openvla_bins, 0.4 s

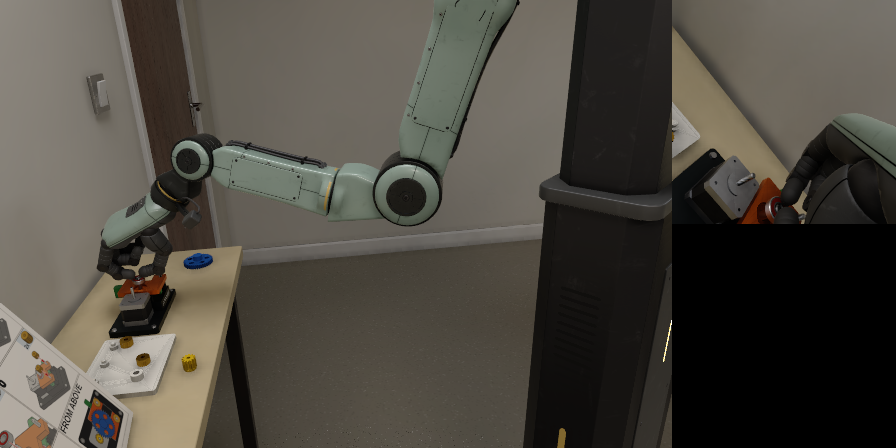R -356 97 925, -7 82 57, -98 5 -19, 0, tips 22 45 126, 25 68 128, 8 53 89, -13 49 79. Base. Camera 1313, -6 -93 -36

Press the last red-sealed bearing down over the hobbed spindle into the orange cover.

129 138 132 128 128 128 0 128 130 127 128 126 126 128 128 123 128 128 124 128 128 128
